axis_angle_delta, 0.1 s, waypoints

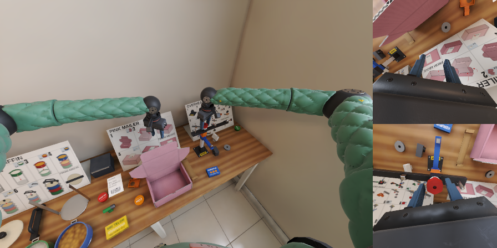R 743 -162 276, -1 0 -100, -67 74 1, 51. L 676 122 281, 1 0 -100, 37 93 0, 46. Base. Camera 149 -6 864, 72 -5 -69, -7 -100 0

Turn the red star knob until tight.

right rotation: 0.00 0.00 1.00 5.5; gripper: 2.8
left position: 0.0 0.0 -0.1
base: 0.0 0.0 0.0
